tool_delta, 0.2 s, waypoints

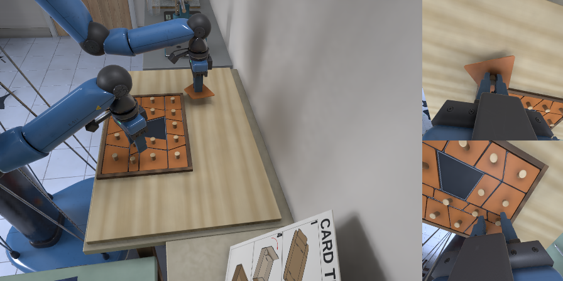R -179 595 516, 7 100 7, 69 0 -73, 35. L -15 603 806, 0 100 0, 20 0 -98, 14. Base. Camera 682, 4 74 67, 100 -6 0

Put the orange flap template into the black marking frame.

R487564484497507520500 L449542497500500515486 B500500500
